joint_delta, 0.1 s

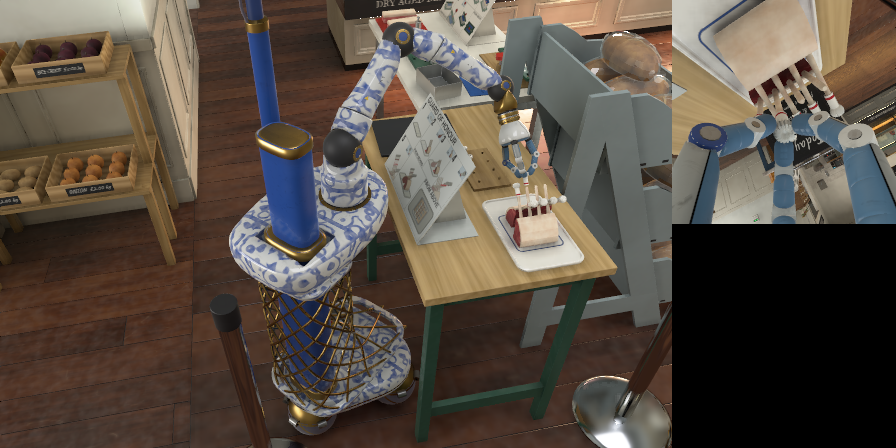R joints -4 44 -54 98 -8 45 64, 380 -413 180, -32 -57 -76, -3 -79 61, 16, tips 0 -16 146, 14 8 146, -13 8 146. Torso joints 583. Base. Camera -966 -855 1182, 56 49 -66, 63 -78 -5

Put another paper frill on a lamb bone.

R510509504504502487499485t500504498i495498498m505497498 B500500500
